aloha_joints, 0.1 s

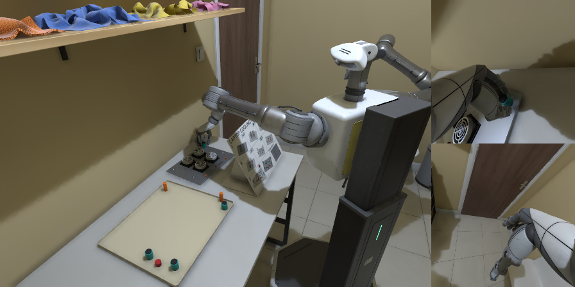R joints -14 84 52 128 90 -91 31, 427 -523 361, 0 0 -100, 100 0 0, 104, tips 9 -10 133, 25 112 135, 7 113 135, -11 113 131. L joints 89 41 -110 57 -100 77 -63, 744 315 40, 0 -1 -100, -20 -98 1, 33, tips 15 -26 134, 26 -74 135, 7 -75 135, -11 -44 71. Torso joints 666. Base. Camera -539 856 819, 78 -38 -49, -46 -89 -5
[1.548, 0.715, -1.919, 0.990, -1.741, 1.338, -1.107, 0.31, 0.015, -0.026, 0.134, 0.026, -0.074, 0.135, 0.007, -0.075, 0.135, -0.011, -0.044, 0.071, -0.251, 1.474, 0.901, 2.234, 1.573, -1.591, 0.535, 1.00, 0.009, -0.010, 0.133, 0.025, 0.112, 0.135, 0.007, 0.113, 0.135, -0.011, 0.113, 0.131, 0.666, 0.000, 0.000, 0.000]

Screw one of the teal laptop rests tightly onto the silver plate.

[1.505, 0.602, -1.888, 0.727, -1.624, 1.537, -0.969, 0.32, 0.014, -0.025, 0.134, 0.026, -0.074, 0.135, 0.007, -0.075, 0.135, -0.011, -0.044, 0.071, -0.251, 1.473, 0.902, 2.235, 1.574, -1.591, 0.536, 1.00, 0.009, -0.010, 0.133, 0.025, 0.112, 0.135, 0.007, 0.113, 0.135, -0.011, 0.113, 0.131, 0.666, 0.000, 0.000, 0.000]
